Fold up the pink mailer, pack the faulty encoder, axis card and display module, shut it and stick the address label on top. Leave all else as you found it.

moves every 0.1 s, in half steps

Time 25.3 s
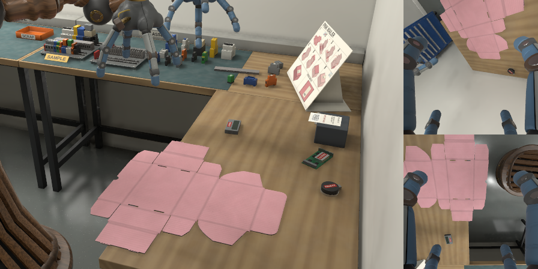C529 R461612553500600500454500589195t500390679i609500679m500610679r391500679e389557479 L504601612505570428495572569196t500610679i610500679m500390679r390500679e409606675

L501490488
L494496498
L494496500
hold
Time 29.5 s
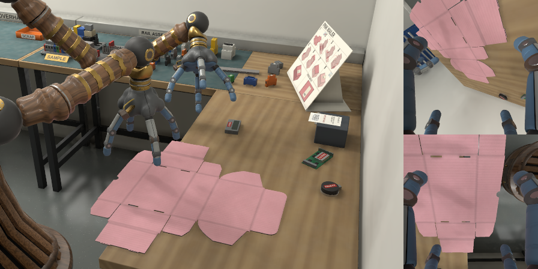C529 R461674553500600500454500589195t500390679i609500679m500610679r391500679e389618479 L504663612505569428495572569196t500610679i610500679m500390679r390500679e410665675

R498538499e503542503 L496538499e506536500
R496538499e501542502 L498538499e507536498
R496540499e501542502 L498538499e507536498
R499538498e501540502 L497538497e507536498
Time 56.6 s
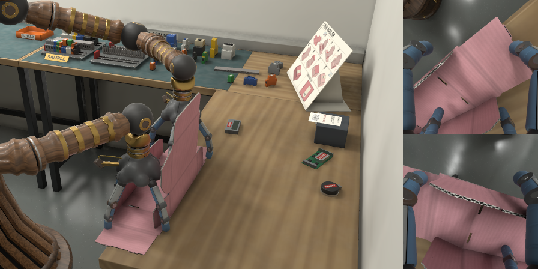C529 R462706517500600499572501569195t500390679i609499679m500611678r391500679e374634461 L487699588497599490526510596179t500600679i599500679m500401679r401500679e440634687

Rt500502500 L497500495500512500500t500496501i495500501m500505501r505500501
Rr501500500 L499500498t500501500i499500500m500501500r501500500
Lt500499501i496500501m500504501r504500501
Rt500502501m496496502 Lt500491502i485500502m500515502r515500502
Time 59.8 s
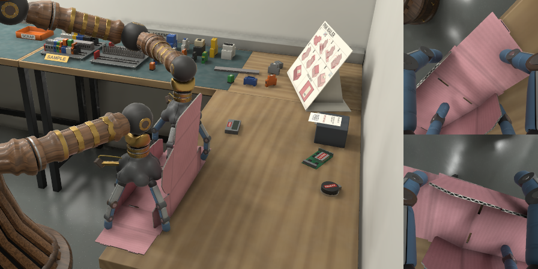C529 R462705517500600499573501569195t500390679i610500679m500610678r389500679e374634461 L487700587497599490532510594133t500578680i576500680m500425680r423500680e440634686

Rr502500501 Lt500506499i507500499m500492499r494500499
Li520500499r482500498
Rr502500501 Li528500498r473500497
Rr502501501 Li514500498r483500497
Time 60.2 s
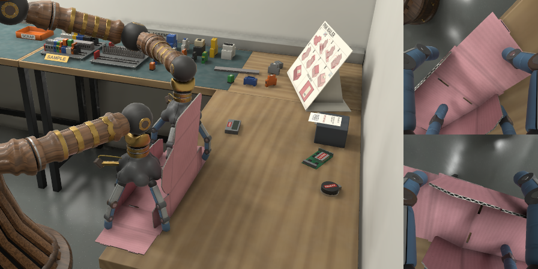C529 R462705518500600500573500569195t500390679i609500679m500610679r390500679e374634461 L487700587497599490532510594154t500587679i590500679m500414679r410500678e440634686

Li502500499r489500498
Rr502501500 Li497500500r495499499
Li496500501r499499500
Rm496492502r502500500 Lt500498500i497500501m500501500r501500501
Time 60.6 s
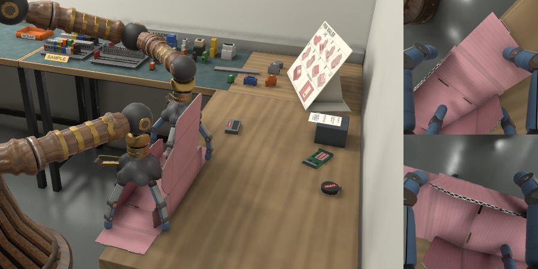C529 R462705518500600500573500569195t500390679i609500679m500610679r391500679e374634461 L487700587497599490532510594156t500587679i589500679m500412679r403500677e440634686

L500500500i496500500m500503500r508500501
Lr509500501
hold
L498500499t500502500i498500500r503500501
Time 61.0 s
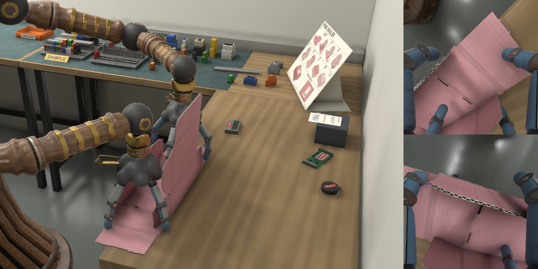C529 R462705518500600500573500569195t500390679i609500679m500610678r391500679e374634461 L487700587497599490532510594151t500586679i585500679m500415679r412500678e440634686

Rr500501500 Lt500495501i489500501m500511501r511500502
Lt500488501i479500500m500521500r521500501
Rm497491503 Lt500483500i476500499m500525499r526500500
L500500500t500503499i506500499m500494499r496500499
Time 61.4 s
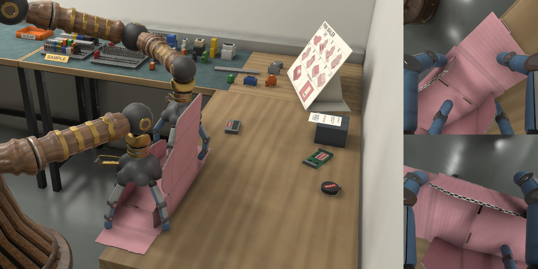C529 R462705518500600500573500569195t500390679i609500679m500610678r391500679e374634461 L487700587497599490532510594118t500573679i567500679m500435679r431500680e440634686

Rr500500501 Lt500504499i510500500m500489500r493500499
L500500500t500509500i518500500m500483500r485500499
Rm497491504 Lt500503500i511500500r491500499
Li504500500r495500500
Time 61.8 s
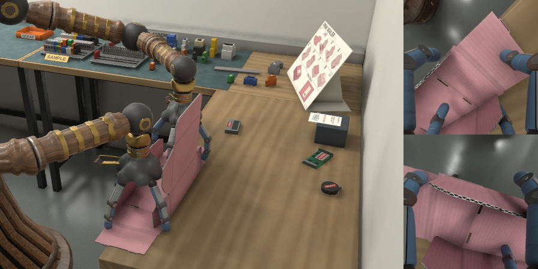C529 R462705518500600499573500569195t500390679i609500679m500610679r389500679e374634461 L488700587497599490532510594144t500582679i585500679m500419679r416500679e440634686

Ri499500500 L498500499i499500500r499500500
Ri500499500 Lt500498500i499500500m500501500r502500500
Rt500502501i501500500 Lt500497500i495500500m500502500r505500500
L500500500t500494500i494500500m500507500r507500500
Rr502501500 Lt500487499i483500500m500517499r517500500
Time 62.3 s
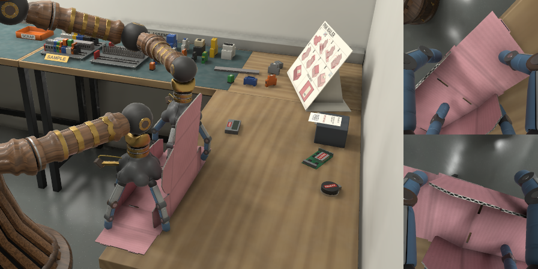C529 R462705518500600500573500569195t500390679i611500679m500610679r389500679e374634461 L488700587497599490532510594140t500579679i581500679m500420679r418500679e440634686

Ri499500500 Lt500481499i474500499m500527498r527500499
Lt500504500i502500500m500495500r499500500
Ri498500500r501500500 Li510500500r490500500
Li517500500r483500500
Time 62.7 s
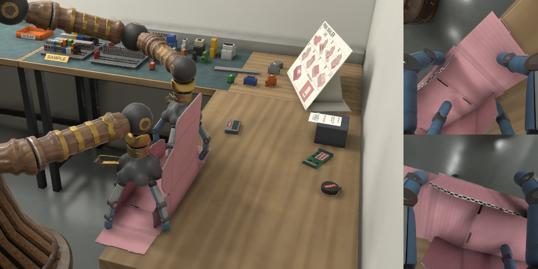C529 R462705518500600500573500569195t500390679i610500679m500610679r391500679e374634461 L488700587497599490532510594134t500577679i577500679m500424679r423500679e440634686

Li511499499r489500499
Li503500500r493500500
Rt500502500m497491502 Lt500498500i499500500m500502500r498500500
Li495500500r505500500
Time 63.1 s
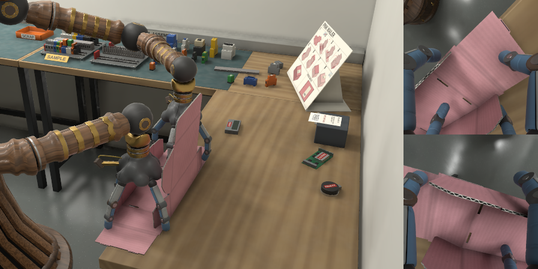C529 R462705518500600500573500569195t500390679i609500678m500610679r391500679e374634461 L488700587497599490532510594138t500579679i582500679m500421679r415500679e440634686

Ri500501501r499500500 L499500498t500496500i495500500m500504500r507500500
Rm497490503 Li495500500m500504500r505500500
Ri499501501 Li495500500m500505500r506500500
Rm497490504 L499500498501500498500i495500500m500505500r500499500
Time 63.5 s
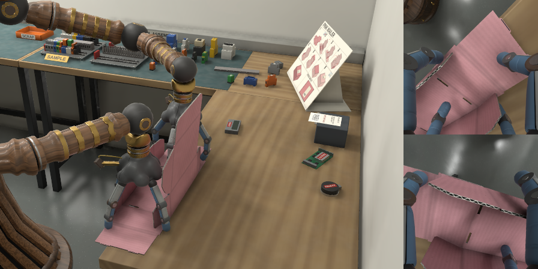C529 R462706518500600499573500569195t500391678i610500679m500610678r389500678e374634461 L488701587497599490532510594130t500575679i577500679m500426679r421500679e440634686

Rr501500501 Lt500498500i500499500m500505500
Rt500501501 Lt500495500i501500500m500505500r499500500
Rr502500501 L499498498501500498500m500505500
Lt500496500m500505500
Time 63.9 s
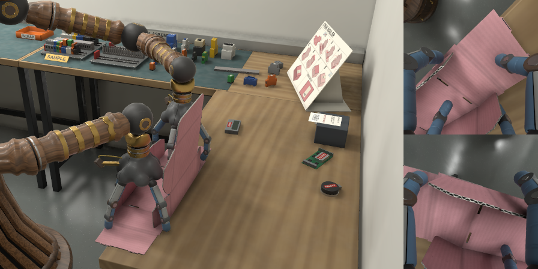C529 R462705518500600499573500569195t500391679i610500679m500610678r389500679e374634461 L488700587498599490532510594120t500571679i578500679m500431679r420500679e440634686

Rr503500501 L499500498t500495500m500505500
Rm497490504 L499500498t500495500m500505500
L497498495501500498500t500495500m500505500
Lt500495500m500505500
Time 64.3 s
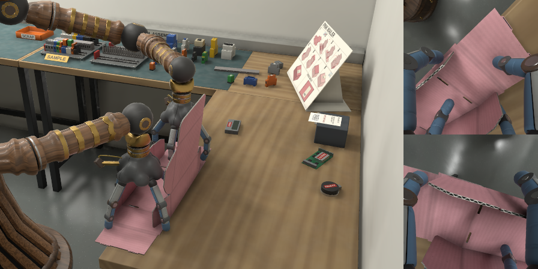C529 R462705518500600499573500569195t500391679i610500679m500610679r390500679e374634461 L487700586499599489531511594109t500565679i578500679m500437679r420501679e440634686

Lt500495500m500505500
Lt500495500m500505500
L499498496501502498500t500495500m500505500
Ri498500500 L497498495t500495500m500505500
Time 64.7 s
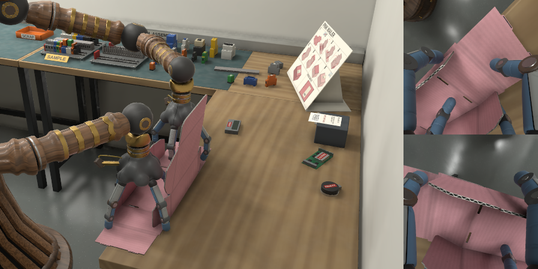C529 R462705518500600499573500569195t500390679i610500679m500610679r390500679e374634461 L488700586499599489532511594098t500559679i578501679m500442679r420501679e440634686

L497498495501500498500t500495500m500505500
L498496493t500495500m500505500
Rt500501500 L496492493501502496500t500499499i498499500m500502499r503499500
Ri501500500 L496490493504502495500t500494498i488499500m500510497r513499500
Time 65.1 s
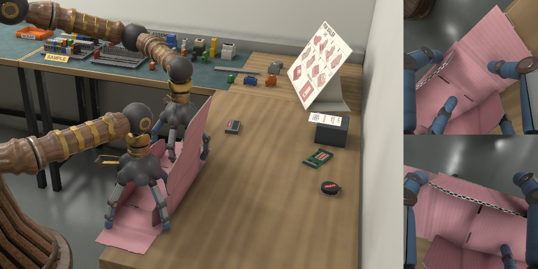C529 R462705518500600499573500569195t500390679i608500679m500609679r390500679e374634461 L487700585501599489532510594088t500555678i578500679m500447679r421501679e440635686

L496490493t500489497i478499499m500517495r522499499
L496488491503500497500t500485496i473500497m500522493r527500497
L496488493502500494500t500486496i475500496m500520493r525500496
Rm497491503 L498488493t500493497i484500497m500510496r515500497
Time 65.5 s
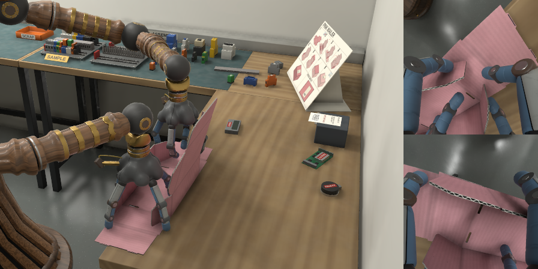C529 R462705518500600499573500568195t500391679i610500679m499610679r390500679e374634461 L487698584503599490531509595050t500539674i553501677m500470671r447501676e440633685

L498488493503502497500t500497499m500504499r508499499
Rm498491503 L496488491504502495500t500501500i497499499m500499501r502499500
Rt500500501 L494488490t500500501i497499499m500500501r502499500
Rm499491503 L496488491501500496500t500501501i499498500m500499501r500499501
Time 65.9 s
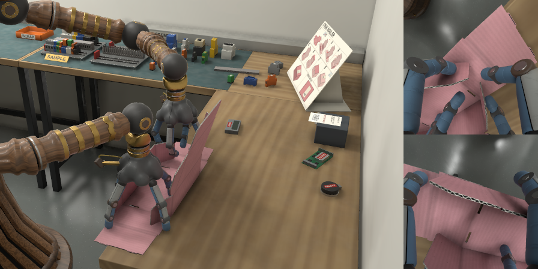C529 R462705518500600499573500568195t500391679i610500679m498609679r390500679e374634461 L487696583506599491532507595048t500538674i550502676m500471672r450502676e441632685

L496486491501500496500t500499500i497498500m500501500r502498500
Rm500492503 L494486484t500500499i499498500m501500500r500498500e509484484
Rt500500499 L489486472503502497500t500499499i497498499m500501499r502498499
L486488461t500501500i499498500m500499500r500498500
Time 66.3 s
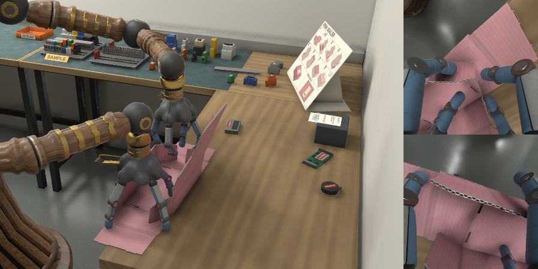C529 R462705518500600499573500568195t500390679i610500679m498609679r390500679e374634462 L485694579507599492532505595047t500538673i549502676m500471671r451502676e442630682

Rm502492503 L482490451t500500501i497498499m500501499r501498499
R494518498r501500500 L484494454498500499500t500490499i486497496m500511498r513498496
Ri500501501 L483496456494500500500t500486498i486496496m500514497r514498496
Ri501500500m502493503 L483496456491498502500t500487498m500511498
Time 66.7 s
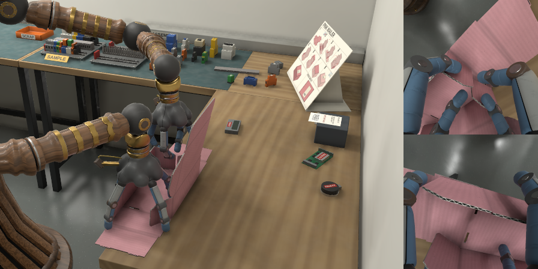C529 R462705517501600500574500567195t500390678i610500679m496606680r391500679e374634461 L482693571507599490533507594027t500528672i545511675m500481669r462502673e443630676

L484498452491498504500t500495499i484490496m500504499r509498498
Rm506497502 L487498457491498504500t500518507i499489505m500474510r492498507
L491498466491498502500i500486506r489498508
Rm508498501 L494498476i500484506r487498508e501502488
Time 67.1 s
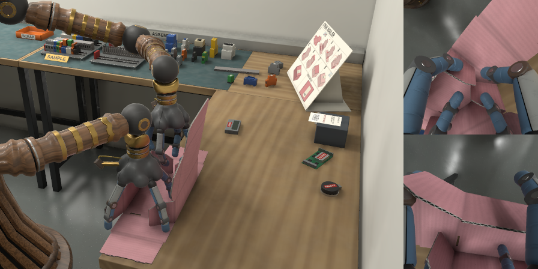C529 R463705517501600500574499567195t500390678i610500679m494607680r390500678e374634461 L480693564505599485534512593060t500541678i546514679m500462678r458501679e443633674

Ri499500500m508498501 L496500484i498481503r490498504e503498488
Rm509499501r501501501 L495478495i496479501e505488497
Rt500500501m510499500 L495448503498494501500i495477500r495498501
Rm510500500 L497448503i494479499
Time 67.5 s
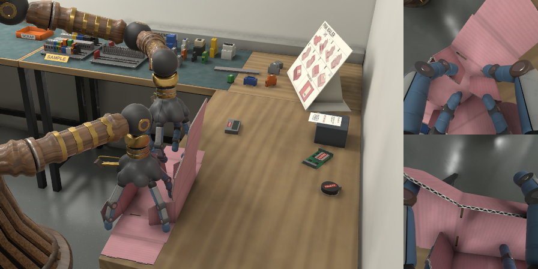C529 R463706517501600500574499567195t500391679i610500679m498609680r390500679e373634461 L480686564505599484533514593068t500544679i544497681m500457679r452499681e444630674

Rm509499500 Li495487498r500499500
Rm509498500 Li498492498r504501498
Li499497498r505501498
Rt500499499r502499501 Li500501499r504501498
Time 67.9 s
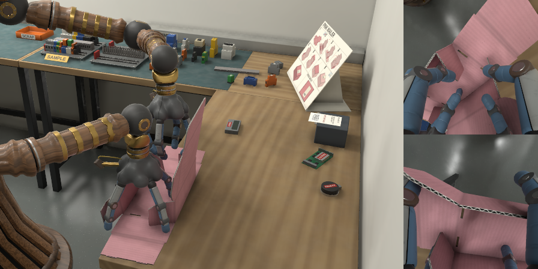C529 R462706516501600499575500567195t500391680i610500679m500611678r390501679e374634461 L480685564505599484532514594068t500544679i540488678m500457679r455499680e444629674

Rm508496501 Li502504500
L499498504i503505501
Rm506495502 Li505505501
Rr503500501 L499500504i506504501
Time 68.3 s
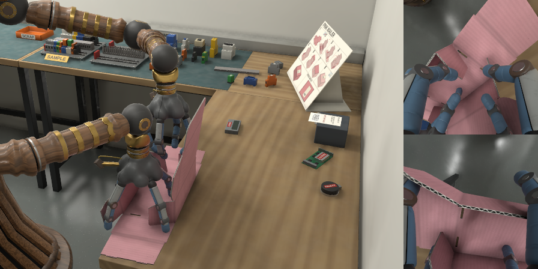C529 R462706517501600499574500567195t500390679i610500679m502612677r389500679e374634461 L480685565505599484531514594068t500544679i540494677m500457679r456500679e444628675

Rm505494503 Li506502502
Rm504493503 Li507502502
Li508503503
Rm503492503r503500501 L498498506500496500500t500502500i511504503m500498500r499500500
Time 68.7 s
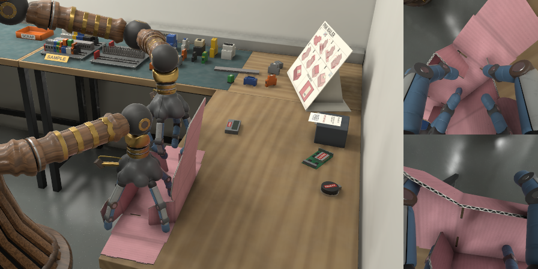C529 R462706517501600499574500567195t500390679i610500679m502612678r390500679e374634461 L480685565505599484531514594068t500544679i540497677m500457679r456500679e444628675

Ri499501501 L499488518500484500500i512505503
Rm502491503 L498482529502472499500t500504500i514504503m500496500r497500500
Rm502491504 L499482533502466499500i507502501r497500500
Rm502491504 L501486535502464501500t500503500i500500499m500496500r496500500
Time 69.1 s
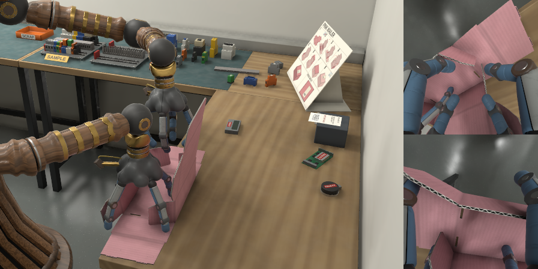C529 R462706517501600499574500567195t500390679i610500679m501612678r390499679e374634461 L480681571509599487510513599075t500548679i553501680m500453679r453500679e444628678

Rr504501502 L502488536502464501500t500503500m500496500r496500500e497496518
Rm502490503r504501501 L501490535504464501500t500504500i499499499m500496500r496500500e498494514
Rm502490503r504502501 L501488534504464501500i501499500m500496500r496500500e499494512
Rm501490503 L501488534502464501500t500503500i502499500m500497500r497500500
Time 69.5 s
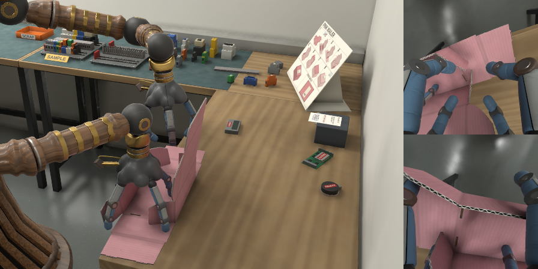C529 R462706517501600499574500568195t500390679i610500679m501611678r391499679e374634461 L480679579511599491483511598084t500552679i552500679m500449679r449500679e443627683

Ri498501500 L501488534502464501500t500503500i503500500m500496500r496500500
Rm501489504 L500490529502470501500t500503500
L500494516502484501500
hold
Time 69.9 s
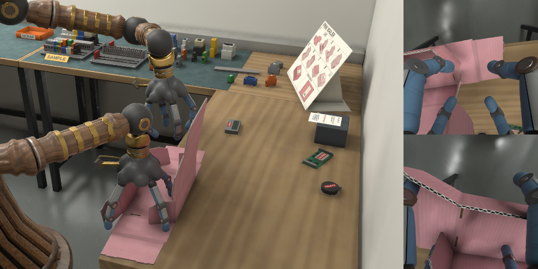C529 R462706517501600499574500568195t500390679i608501679m501611678r391500679e374634461 L481677584512599494466510593090t500555679i554500679m500445679r445500679e442628686

Ri501500500r502502502
Rm501488505
hold
Rm500488505r502502501
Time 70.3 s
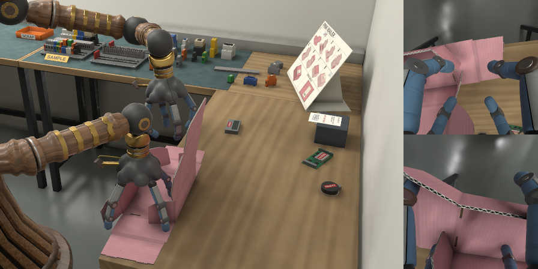C529 R462706517501600499574500568195t500390679i610500679m501611679r391500680e374634461 L481677584512599494466510593090t500555679i554500679m500445679r445500679e442628686

Rm500488504 L501500498
Rr501502500
Rm500488504 L498500499
Rm500487504
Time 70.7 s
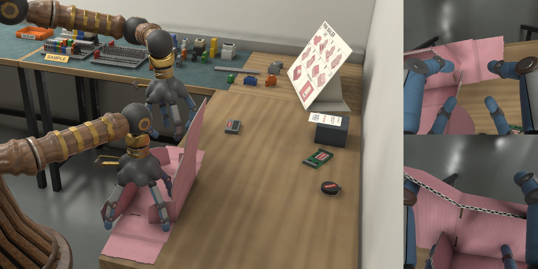C529 R462706517501600499574500568195t500390679i610500679m500611679r391500679e374634461 L481677583512599494466510593090t500555679i554500679m500445679r445500679e442628685

Ri500499500
L499500502
Rt500501500 L502526515500490500500
L504556532501480502500
Ri500501500 L508572540501476502500e482538520
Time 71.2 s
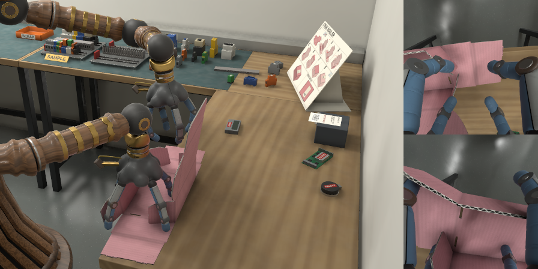C529 R462706517501600499573500568195t500390679i610499679m500611679r390500679e374634461 L481681586512599495461509592090t500555679i554500679m500445679r445500679e440632687

Rr501501500 L513572535501476504500e484534514
Rm501487504 L522564519502484507500
L531556502503494511500
L531548494503500513500
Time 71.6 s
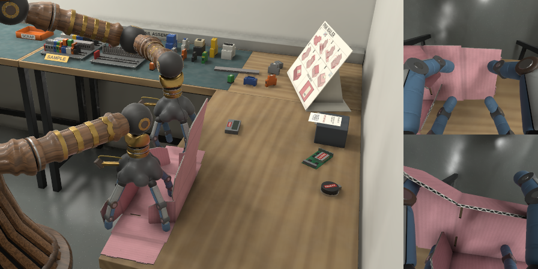C529 R462706517501600499573500568195t500391679i610500679m500610679r390500679e374634461 L485696592508600498448506585090t500555679i554500679m500445679r445500679e438638687

L525540492503500511500
R494510500 L516534496502500507500
R494504500i500501500m501487504 L504530499
R499496498493496509500m501486504 L498518499500500500500
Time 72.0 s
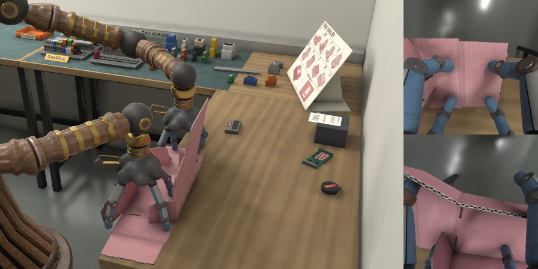C529 R462705517500600499573501568195t500391679i610500679m500610679r390500679e375634462 L490705591500600500448500585090t500555679i555501679m501446679r446500679e439640682

R504490493492494506500 Li500499500
R512492487491490502500
R517498482491486495500t500499500m500496501 L498518501
R517508484493490494500m499500500
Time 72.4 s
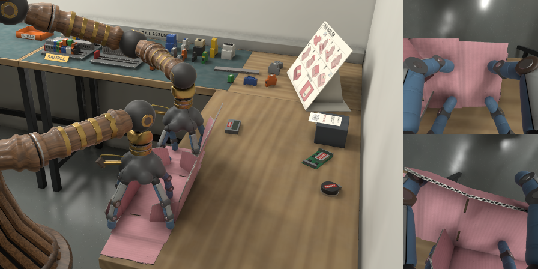C529 R465704515502600495569502573189t500391679i611501678m502599682r390501679e376632462 L490705591500600500448500585090t500555679i555501678m501446679r446500679e439640682

R511518489497494497500m499503499
R504528493i498500501m497506499r501500501
R503536497m495507499 Li500499501m499499501r499500501
R502534499i498499501m494509498
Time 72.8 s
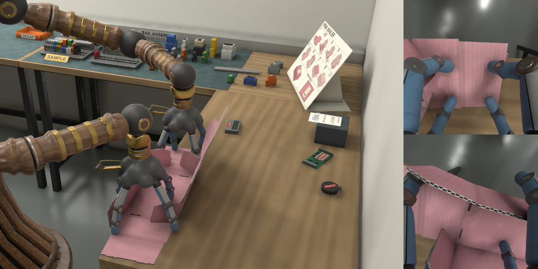C529 R466705513506600497567498575194t500389678i611501679m503603681r390501679e374633461 L490705591500600500448500585090t500555679i555500678m500445679r446500679e439640681

R500532500i498499501m495508498
Rt500502501m495505499r502500501 L498518499
Rm496504499
R500528500t500503501 Lr499499501
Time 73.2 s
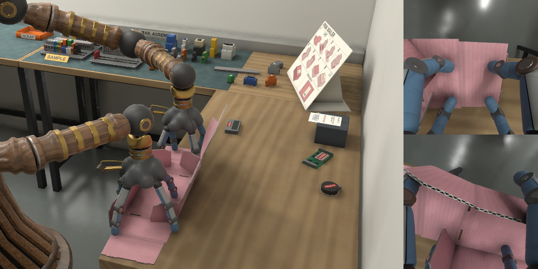C529 R466706513505600495567500575195t500389678i610499679m500612678r390500679e375633462 L489705591500600500448500585090t500555679i554500679m500445679r445500679e439640681

Rm497500500r501500500
Rm497499500 L498508499
R500528500495500503500t500504502i499501500m497498501 L497492497e505488497
L492474492t500497499i497500499m500504499r503500499
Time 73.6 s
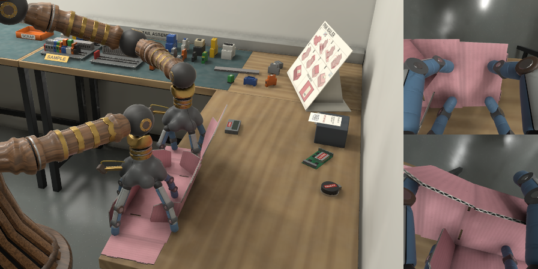C529 R466706513505600495567500575195t500388678i609500679m500612678r391500679e375633461 L489704590500600500448500585091t500555679i555500679m500445679r444499679e439639681

Ri499501500m497497501 L488462482t500491498i487500497m500513497r513500497
Rt500505502 L489464474t500485496i479500494m500521494r521501494
Rt500506502m498495502 L492472469t500501500i501500500m501500500r500500501
Rm498494503 L494482463t500497500i497500500m500504500r504500500
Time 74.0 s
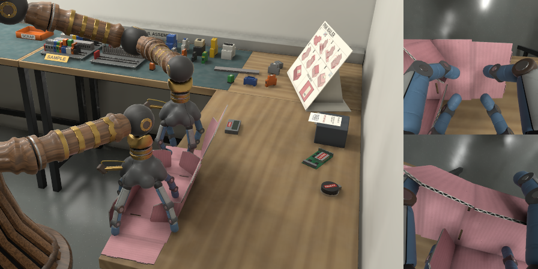C529 R466706513505600495567501574195t500388678i609500679m499614677r391500679e375633462 L487697585500600500448500585065t500544676i540500675m500460675r459500676e441636678

Rm498493503 L495488457t500505502i508500503m500492503r492500503
Rt500507503i500501500m498492504 L498490456i506500502m500494502r496500501
Rm498491504 L496494455t500503501i508500502m501492502
Rt500508503 L496496462t500504501i510499502m501490502r495500501e508492465
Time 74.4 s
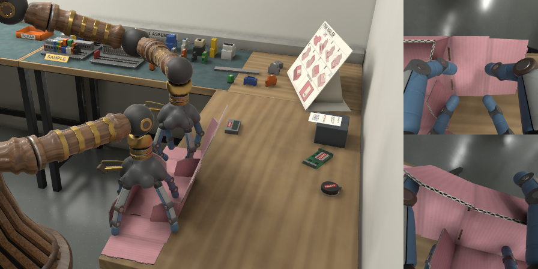C529 R467706513505600495567500574195t500388678i609500679m499613678r391500679e375633462 L487695576500600500448500585077t500549678i548501678m499452678r452500678e443634670

Rm498490504 L499500475i509499501m501491501e506490477
Rt500509503m498489504 L498500485t500505500i510499501m501489501r494500500
Rm499489504r500501500 L498500491t500504500i508499501m501491500
Ri501500500m499488504 L500500494t500505500i508499500m501491500r495500500
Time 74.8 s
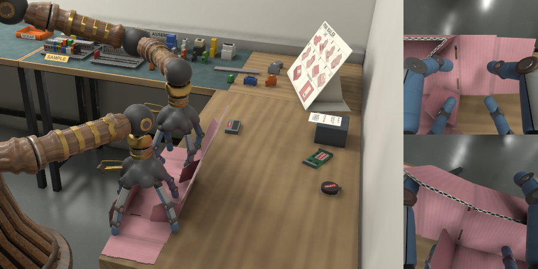C529 R467706513505600495567500574195t500388678i609500679m499613678r390500679e375633462 L486695572500600500448500585093t500554679i557500680m500442679r446500679e444633667

Rt500510503m499487504 Lt500504500i507499500m500492500r496500500
L499500496t500505500i508499499m500492499r494500500
Rt500511503m499486505r501500500 L500500494t500504500i507500499m500493499
Rt500511504i499501501m499485506 Lt500505500i508500499m500492499r494500500
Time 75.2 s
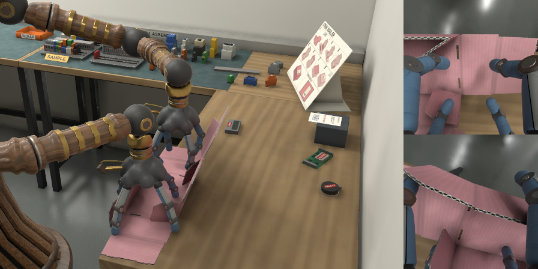C529 R467706513505600495567500574195t500388678i611500678m499614677r390501678e375633462 L486695571500600500448500585103t500559679i563500679m500436679r441500679e444633666

Rt500512504m499484506 L501502496t500504500
Ri498501501m499483506r501499501 Lt500506500i507500500m500493500r495500500
Rm499482506 L499500498t500504500
Rt500513504i497500501 Lt500505500i507500500m499493500r494500500
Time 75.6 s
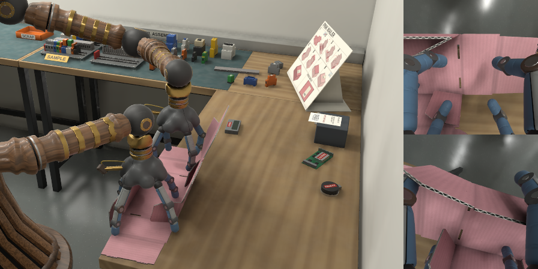C529 R467706513505600495567500574195t500388678i610500679m500613677r389500679e375633462 L486695571500600500448500585116t500565679i570500679m501430679r436500679e444633666

Rm500481506 L501500498
Rt500514505m500480507 L501500498t500505500i507500500m499493500r494500500
Rm500479507 L501500498t500504500
hold
